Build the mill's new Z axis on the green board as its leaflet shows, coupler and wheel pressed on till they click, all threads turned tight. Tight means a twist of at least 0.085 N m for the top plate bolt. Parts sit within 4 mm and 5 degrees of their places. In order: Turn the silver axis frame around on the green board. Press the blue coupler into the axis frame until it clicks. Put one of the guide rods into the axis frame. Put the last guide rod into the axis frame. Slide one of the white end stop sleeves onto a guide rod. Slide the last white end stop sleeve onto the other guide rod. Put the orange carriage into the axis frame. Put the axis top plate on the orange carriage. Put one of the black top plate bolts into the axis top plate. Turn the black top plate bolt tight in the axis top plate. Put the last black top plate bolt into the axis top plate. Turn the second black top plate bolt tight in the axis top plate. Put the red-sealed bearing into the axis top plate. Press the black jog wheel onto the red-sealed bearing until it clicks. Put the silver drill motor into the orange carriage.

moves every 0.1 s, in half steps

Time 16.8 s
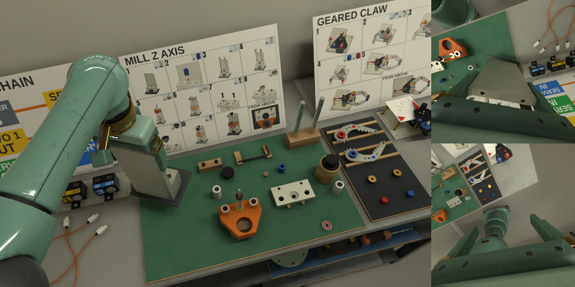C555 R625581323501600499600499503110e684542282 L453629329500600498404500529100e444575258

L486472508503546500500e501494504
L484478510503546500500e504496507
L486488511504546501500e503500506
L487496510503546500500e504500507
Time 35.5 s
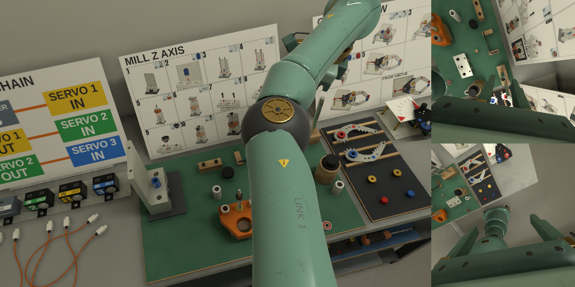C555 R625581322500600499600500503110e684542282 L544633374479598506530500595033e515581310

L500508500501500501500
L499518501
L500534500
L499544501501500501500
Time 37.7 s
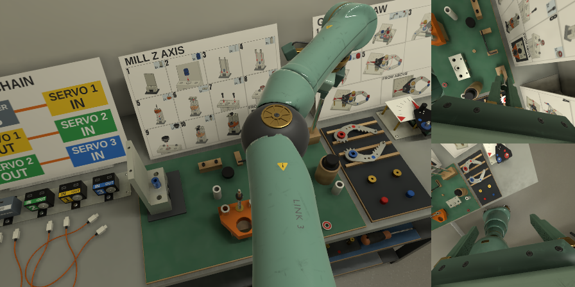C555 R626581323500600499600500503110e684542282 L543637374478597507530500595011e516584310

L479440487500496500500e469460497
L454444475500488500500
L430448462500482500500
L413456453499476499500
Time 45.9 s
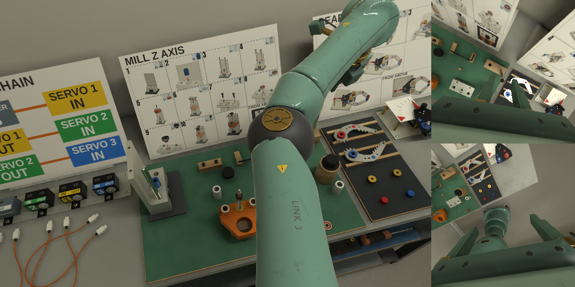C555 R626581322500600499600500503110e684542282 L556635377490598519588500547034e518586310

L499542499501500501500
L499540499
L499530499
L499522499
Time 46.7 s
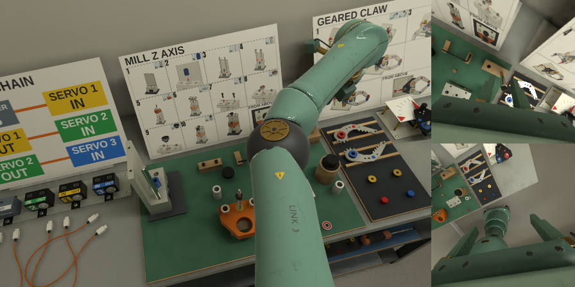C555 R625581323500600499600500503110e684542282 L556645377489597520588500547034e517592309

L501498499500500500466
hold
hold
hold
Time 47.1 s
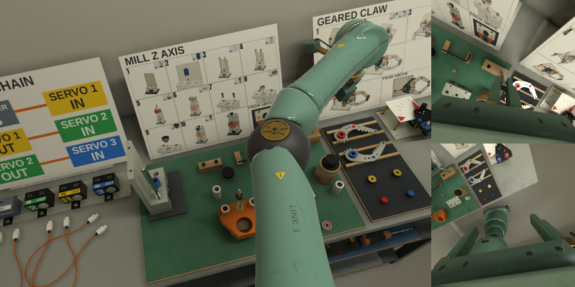C555 R625581322500600499600500503110e684542282 L556645377489597520588500547011e517592309

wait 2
L500486500
L500470500
L499454499
L497444497
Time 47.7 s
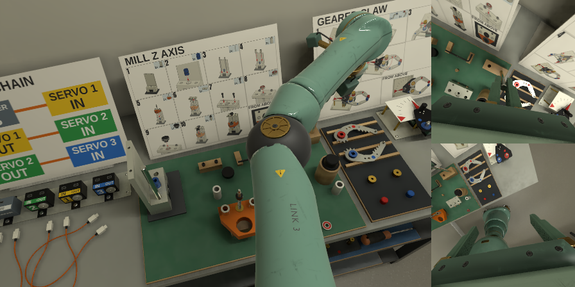C555 R625581323500600499600500503110e684542282 L556640377489597520588500547011e517590310

L486438494500498500500
L468440490500492500500
L437446481500480500500e438466496
L411452472499468501500e421464490
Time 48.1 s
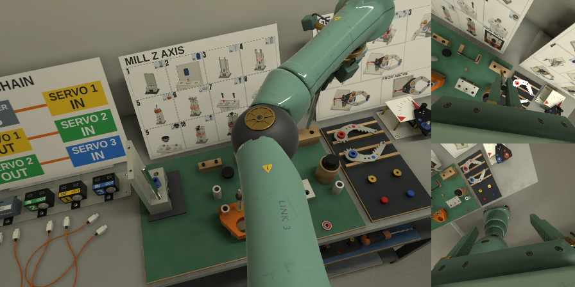C555 R626581323500600499600500503110e684542282 L549628375488597520585500552011e510583310

L394458466499460501500
L392464463497458500500
L389470463499456499500
L387476461499454501500
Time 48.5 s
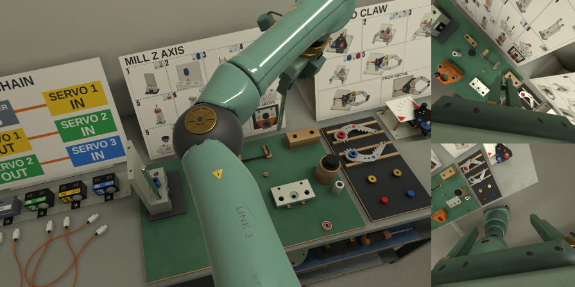C555 R625581323500600499600500503110e684542282 L530622369484597516569500572011e491578305

L387478461499454501500
L387482461499454501500
L387484461499456499500
L386486460500454500500
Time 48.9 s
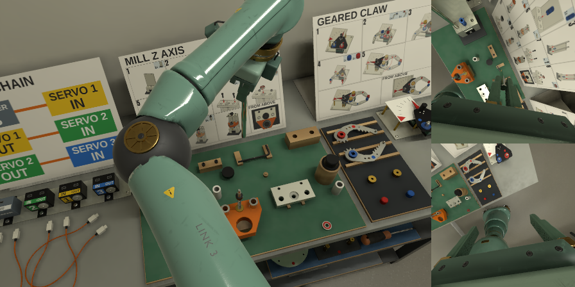C555 R625581323500600499600500503110e684542282 L504617361480597509539500592011e475573297

L386490460499454501500
L386492460499454501500
L387494461497456500500
L387498461500456500500
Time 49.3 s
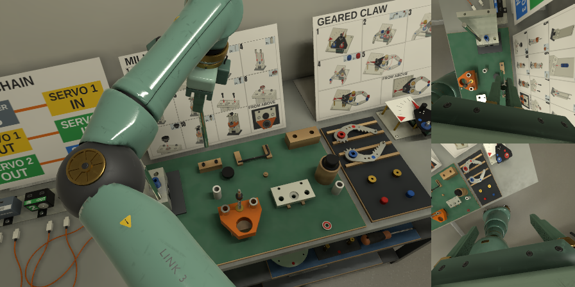C555 R625581323500600499600500503110e684542282 L481616353478598501508501600011e463572287

L387506461500456500500
L393512462500460500500
L411524469499472501500
L434536478499484501500
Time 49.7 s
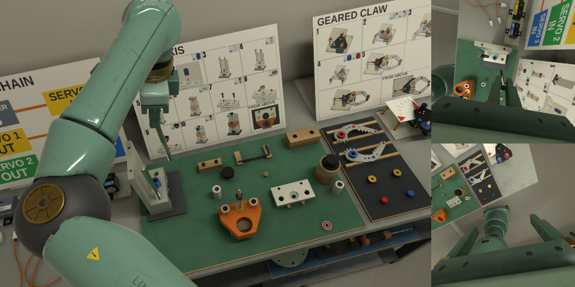C555 R625581322500600499600500503110e684542282 L459619346479598495480501598011e455574279

L463538488
L486532494
L500516497
hold
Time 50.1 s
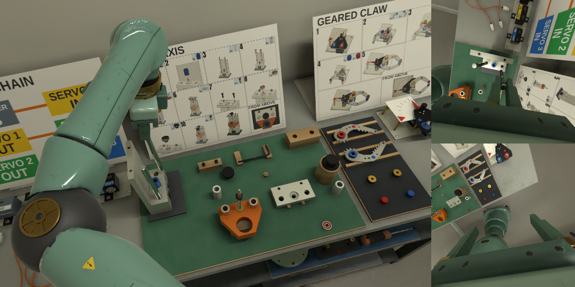C555 R625581323500600499600500503110e684542282 L454626345478597494478501598011e454577277

L501498499
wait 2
L494500497501500501500
L486500494
L479504493503500500500
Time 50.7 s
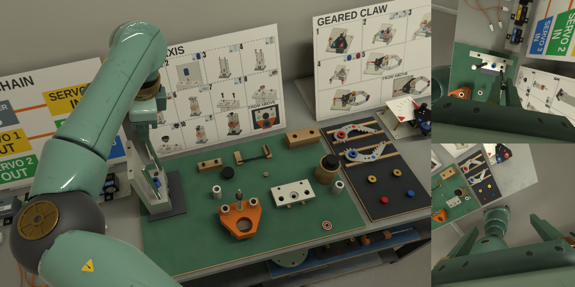C555 R625581323500600499600500503110e684542282 L453626344478597495478500598011e453577276

L477508494
L486514494
L494516497
L500516500
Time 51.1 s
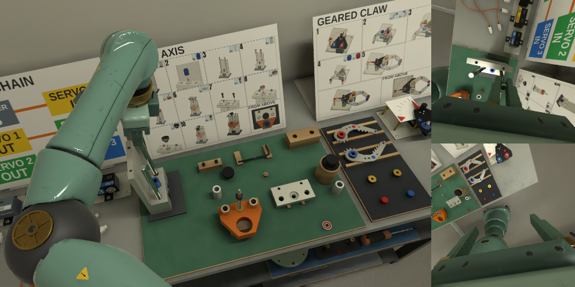C555 R625581322500600499600500503110e684542282 L449628343478597496478499598011e452579274

L501514499
L501516499
L500520500
L500524500
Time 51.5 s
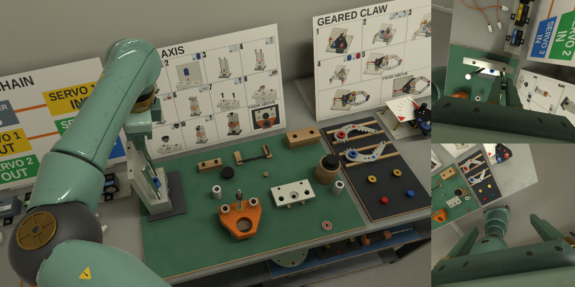C555 R625581322500600499600500503110e684542282 L450632343478597495478500598011e452581274

L501526499
L501520499
L501514499
hold
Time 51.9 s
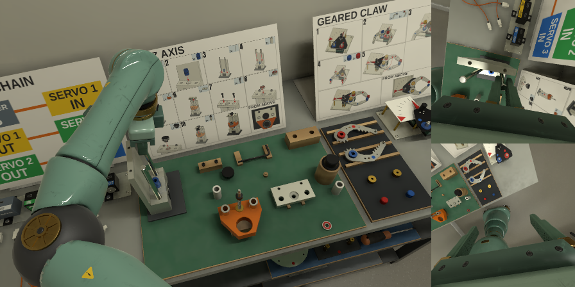C555 R625581322500600499600500503110e684542282 L450637343478597496478499598011e452582274

hold
hold
L499504499500500500517
hold
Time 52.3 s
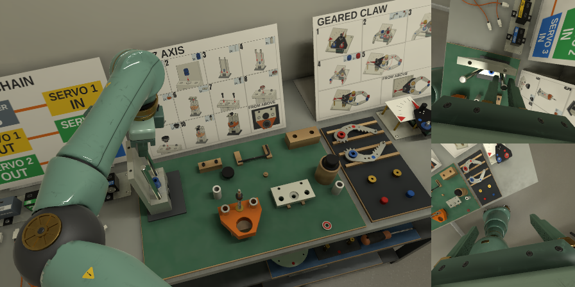C555 R625581322500600499600500503110e684542282 L450638343477597495478499598029e452583274

hold
hold
L501496499
L503484500
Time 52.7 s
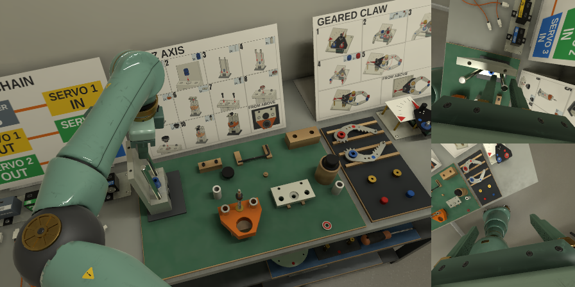C555 R625581322500600499600500503110e684542282 L450638343478597496478499598028e452583274

L507470502
L513452502
L521442499499498501516
L535458496497496506500
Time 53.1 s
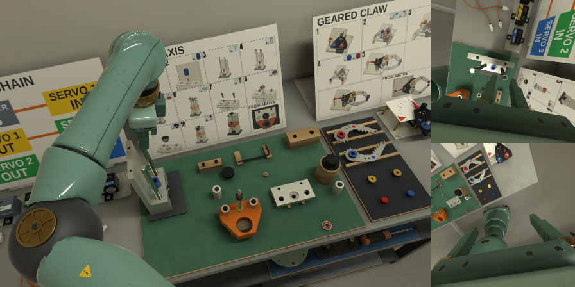C555 R625581322500600499600500503110e684542282 L453628343477597495477499597042e452579275

L550490491496492510500
L567526485496488515500e515492521
L575550480493486521500e525496534
L577568479491484522500
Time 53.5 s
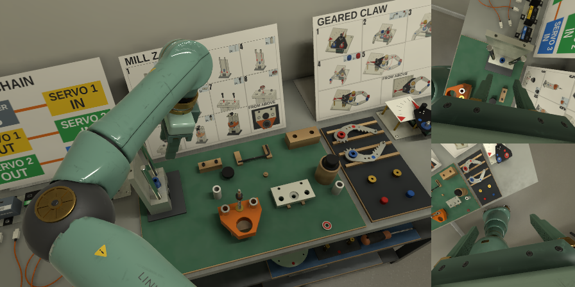C555 R625581322501600499600500503110e684542282 L467635340465593489469500595044e456577279

L575574477490484524500
L572580477490484524500
L570582477490484521500
L561580480490484518500
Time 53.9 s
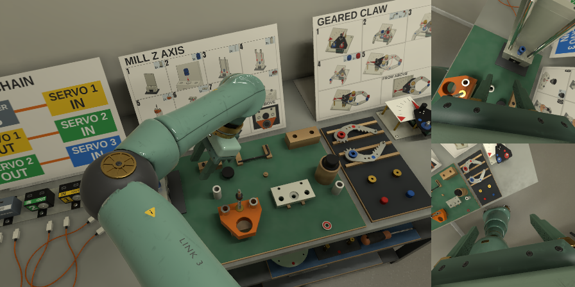C555 R625581322501600499600500503110e684542282 L482652336452585478458500591044e466581291

L551574481491486517500
L534556486494492511500
L518536493
L506518497
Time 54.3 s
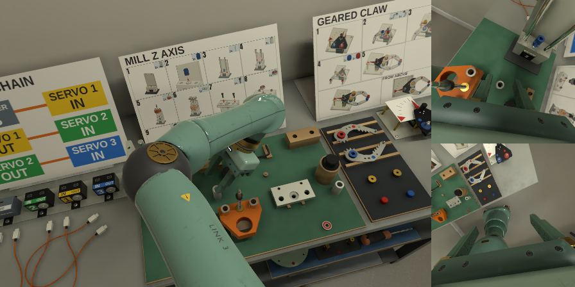C555 R625581323500600499600500503110e684542282 L488662333448580472453500588044e475587298

hold
hold
hold
L501508499
L501518499
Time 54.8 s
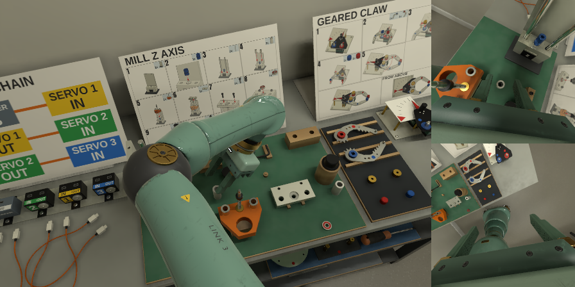C555 R625581322500600499600500503110e684542282 L488663333448581472453500588044e475588298

L500534497
L499544499
L500542497
L500532500
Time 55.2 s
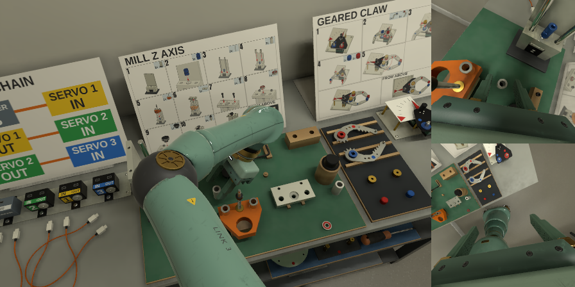C555 R625581323500600499600500503110e684542282 L488671333448581472453501588044e477593298

L501522499
L500516500
L500508500
L501502499501500499500
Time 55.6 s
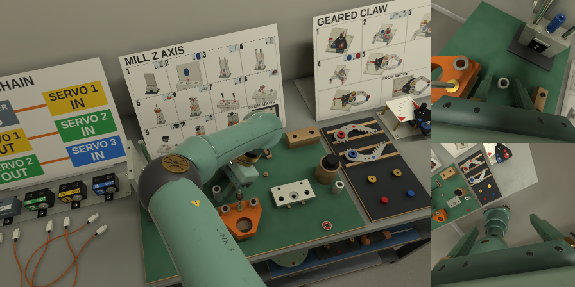C555 R625581322500600499600500503110e684542282 L488675333448581472453500588044e478596298

L501500499
hold
hold
L499498499500500500460
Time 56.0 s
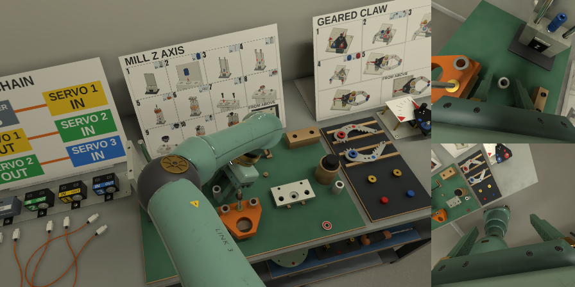C555 R625581322500600499600500503110e684542282 L488675333448581473453500588044e478596298

L499498499500500500460
L500498500500500500467
hold
hold
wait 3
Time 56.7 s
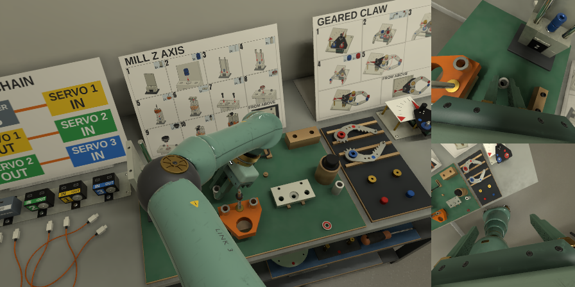C555 R625581322500600499600500503110e684542282 L488675333448581473453500588020e478596298

L499486499
L499470499
L492444497500502500500
L480422494500506500500
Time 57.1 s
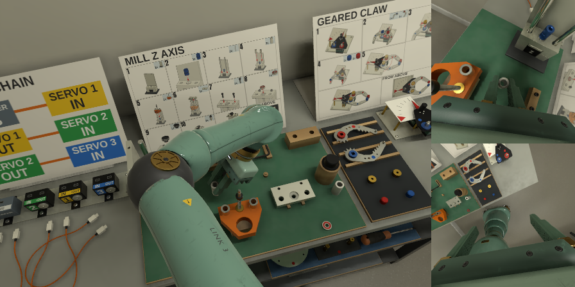C555 R625581323500600499600500503110e684542282 L487667333448581474455500589020e476592297

L466406494500508500500
L456398492499510501500
L449396491499512501500
L446398488499514501500
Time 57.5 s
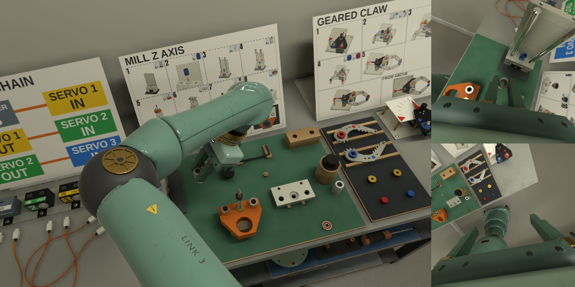C555 R625581323500600499600500503110e684542282 L478646332446582479462500593020e466579291

L442398486499514501500
L439402486497514503500
L437404486499512501500
L435408488499512501500
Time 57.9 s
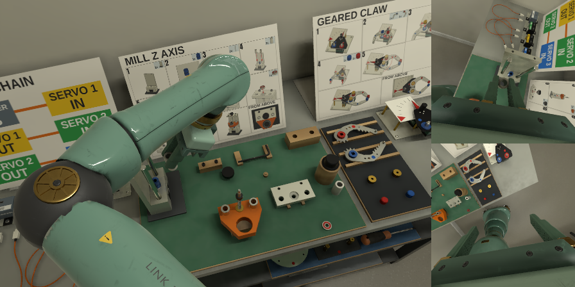C555 R625581322500600499600500503110e684542282 L467629329444581483471500596020e458570280

L435418488499512501500
L439436486499510501500
L452468488
L468500492499502501500e489502483
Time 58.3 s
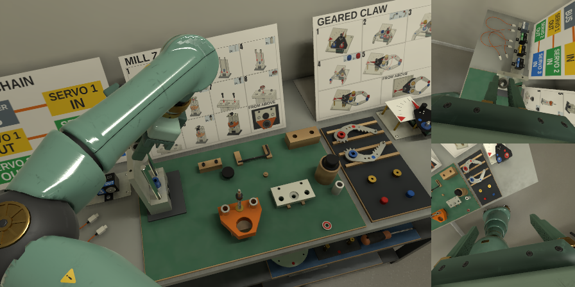C555 R625581322500600499600500503110e684542282 L454616327443581486477501597020e452566271

L483520497
L496524499
L500518497
hold
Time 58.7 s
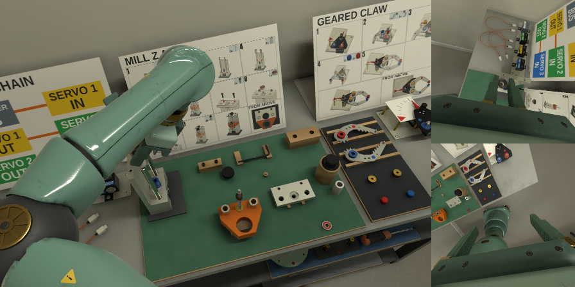C555 R625581322500600499600500503110e684542282 L453620327443581486478501597020e451568271

hold
hold
L500506500
L500512500
L500516500
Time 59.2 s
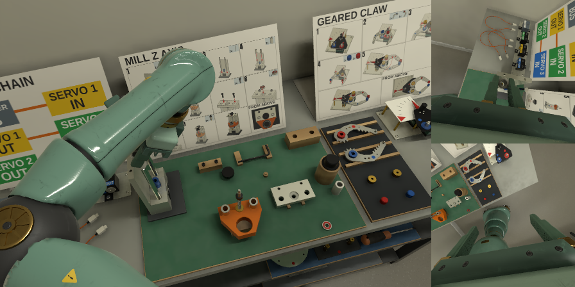C555 R625581322500600499600500503110e684542282 L453622327443581486478501597020e451569271

L501514499503500500500
L501514499
L501516499
L500522500
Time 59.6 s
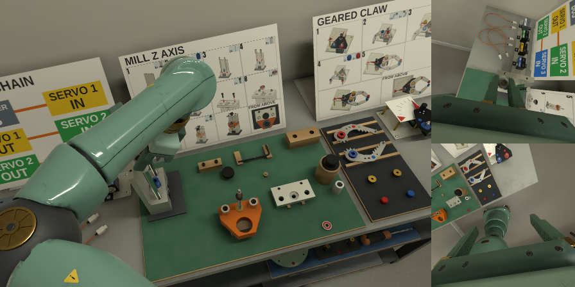C555 R625581322500600499600500503110e684542282 L453625327443581487477500597020e451571271

L500532500
L499546499
L499558499
L501564499
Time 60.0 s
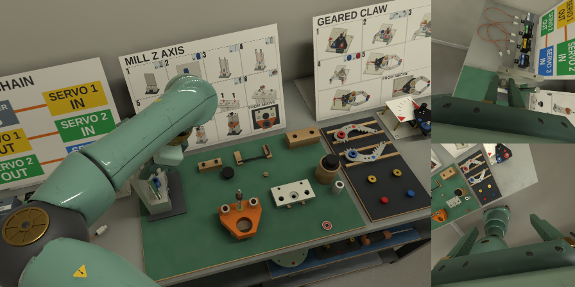C555 R625581322500600499600500503110e684542282 L453636327443581487477500597020e451575272

L501568499
L501568499
L500566500
L500560500
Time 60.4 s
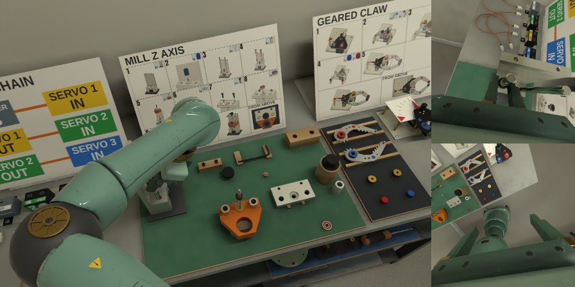C555 R625581322500600499600500503110e684542282 L453650327443581487477500597020e451581274

L501556499
L500542497
L500530497
L500520500
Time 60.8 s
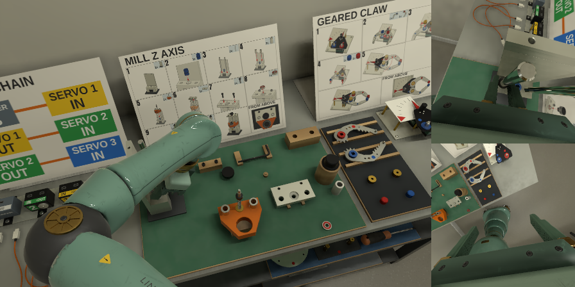C555 R625581322500600499600500503110e684542282 L453658327443581487478500597020e452585275

L500514500
L500506500
L501502499
hold
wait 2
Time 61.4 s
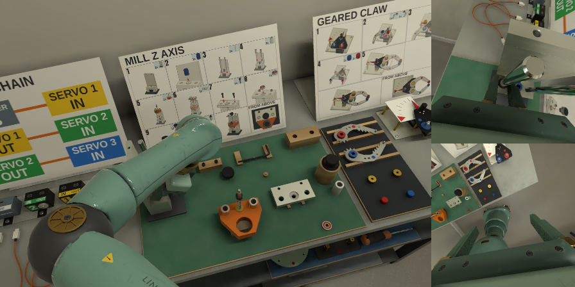C555 R625581322500600499600500503110e684542282 L453660327442581487478500597020e453586276

L501502499500500500510
L501502499500500500508
L499500499
hold
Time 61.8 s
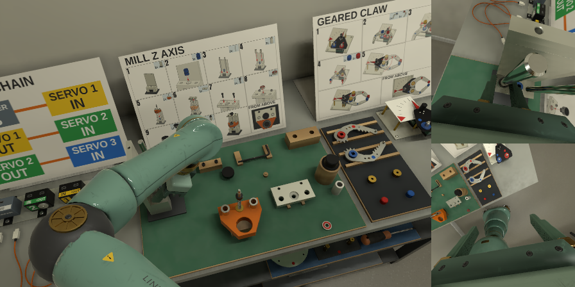C555 R625581323500600499600500503110e684542282 L453660327442581487478500597028e453587276

L503492500
L510484502
L523468506
L535450508
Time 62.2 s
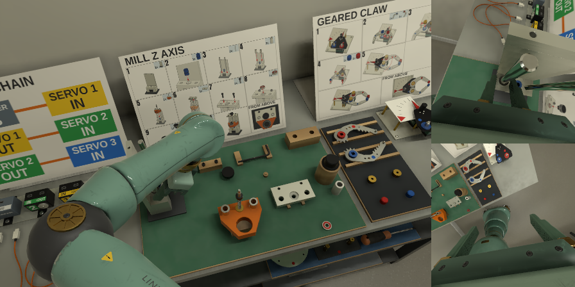C555 R625581322500600499600500503110e684542282 L455657327442581487478500597028e453585276

L549436508499502499500
L561430511499504499500
L573436512500514500516
L587450513500526500500
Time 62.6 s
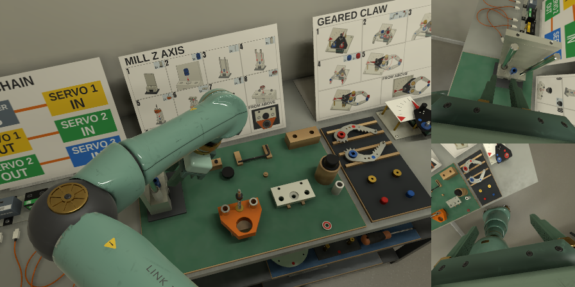C555 R625581322501600499600500503110e684541282 L467643329442581490483500598033e456578281

L599466513500534500500
L606480512500540500500
L607490510499542501500
L609498509499542501500
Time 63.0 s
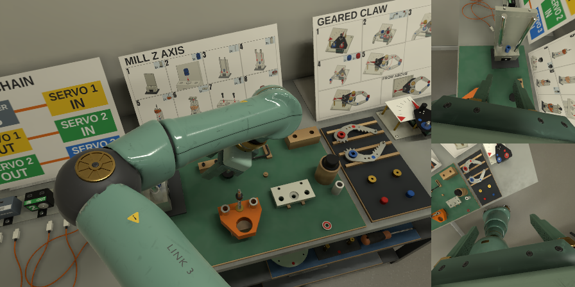C555 R625581322501600499600500503110e684542282 L489638332441581506510500599044e464574289

L612504509499542499500
L612510506500542497500
L609514506500542497500
L609516506500542500500
